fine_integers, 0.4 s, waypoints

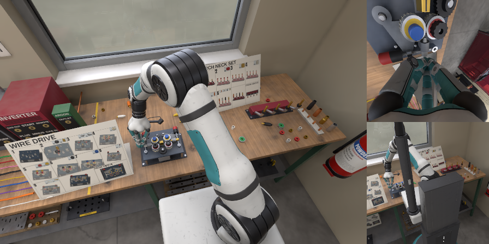R 477 278 967, -42 17 -89, -50 78 38, 1, tips 0 -10 147, 5 -2 150, 2 6 150, -7 5 151, -6 -4 150. Base. Camera 16 173 1702, 59 -14 -80, -23 -97 0
47678,27771,96700,8414,-26208,-4224,79,0,-985,14707,550,-236,14998,243,633,15030,-686,513,15075,-623,-396,15046,0,0,0

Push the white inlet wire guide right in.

47732,26603,101449,8872,-27643,-2789,4561,0,-2860,14630,3115,-1045,14733,1880,2658,14825,-1982,2709,14824,-3161,-1049,14669,5,-17,1
